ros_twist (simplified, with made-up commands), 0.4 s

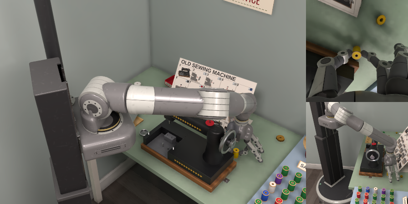R 650 6 40, 0 0 -100, 81 -58 0, 23, tips 0 -26 175, 30 110 168, 0 21 177, -30 110 168. Base. Camera -83 -1069 1321, 24 75 -62, 95 -32 -2

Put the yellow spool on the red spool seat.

twist: {linear: {x: 0.000, y: 0.000, z: 0.050}, angular: {x: 0.00, y: 0.00, z: 0.00}}
gripper: {position: 0.009}
thumb: {thumb_x: 0.000, thumb_y: 0.000, thumb_z: 0.000}
index: {index_x: 0.000, index_y: -0.022, index_z: 0.014}
middle: {middle_x: 0.000, middle_y: 0.000, middle_z: 0.000}
ring: {ring_x: 0.000, ring_y: -0.022, ring_z: 0.014}
cmd_vel: {linear: {x: 0.000, y: 0.000}, angular: {z: 0.000}}
